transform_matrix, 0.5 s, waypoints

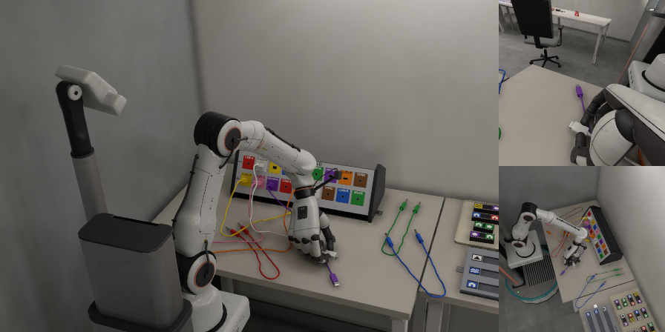R 414 -279 -1, 10 -40 -91, -99 -1 -10, 5, tips 24 48 154, 26 85 156, 9 62 94, -14 58 84, -30 58 76. Base. Camera -1021 -693 1178, 79 36 -50, 38 -92 -7
matrix: -0.031 -0.995 0.100 0.414 -0.915 -0.012 -0.404 -0.279 0.403 -0.104 -0.909 -0.001; gripper: 0.005; thumb: 0.024 0.048 0.154; index: 0.026 0.085 0.156; middle: 0.009 0.062 0.094; ring: -0.014 0.058 0.084; little: -0.030 0.058 0.076
base: 0.000 0.000 0.000

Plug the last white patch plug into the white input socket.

matrix: 0.103 -0.986 0.128 0.428 -0.925 -0.142 -0.353 -0.270 0.366 -0.082 -0.927 0.033; gripper: 0.000; thumb: 0.026 0.058 0.150; index: 0.027 0.074 0.152; middle: 0.009 0.064 0.089; ring: -0.015 0.060 0.079; little: -0.030 0.059 0.072
